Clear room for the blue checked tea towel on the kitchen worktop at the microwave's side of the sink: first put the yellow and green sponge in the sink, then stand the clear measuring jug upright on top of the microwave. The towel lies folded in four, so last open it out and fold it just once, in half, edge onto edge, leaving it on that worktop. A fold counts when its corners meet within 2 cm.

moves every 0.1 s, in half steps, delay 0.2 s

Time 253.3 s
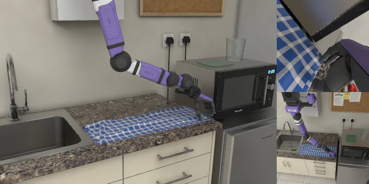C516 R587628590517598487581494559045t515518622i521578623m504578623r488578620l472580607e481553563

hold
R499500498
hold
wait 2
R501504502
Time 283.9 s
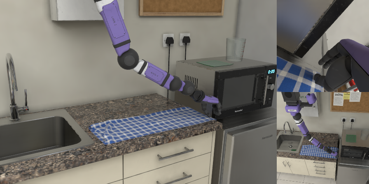C516 R600628598528596510590471532023t515528622i521567623m504567623r487567619l473568608e489551565

R501496502487500536500t500497500i500502500m500502500r500502500l500503500
R502496501487500536500t500494500i500506500m500506500r500506500l500506499
R502498501487500536500
R504498501487500536500
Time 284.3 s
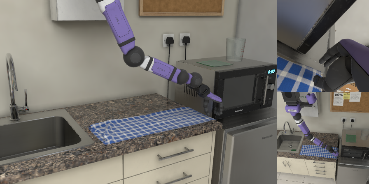C516 R600627598505600502594495533032t515524622i521571623m504571623r487572619l473573608e496548567

R507500504486500533500
R507502504486500533500
R509502505488500532500
R506500502493500523500
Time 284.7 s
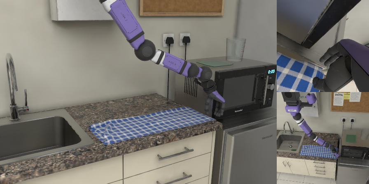C516 R600627599480598493592521532040t515520622i521575623m504575623r487576619l473577607e508541571

hold
hold
hold
hold
